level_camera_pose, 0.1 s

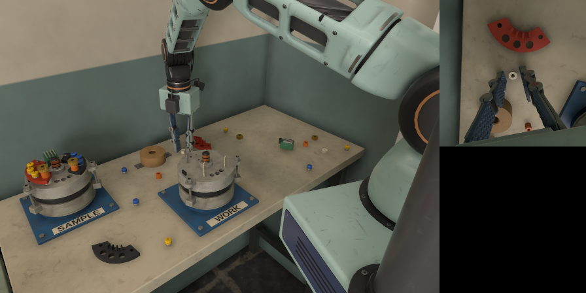R -109 491 815, 0 100 0, 92 0 -39, 29. Base. Camera 513, 0 52 86, 100 0 0
R473623454500600500592500461029 B500500500

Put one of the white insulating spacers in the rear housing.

R473623454500600500592500461000
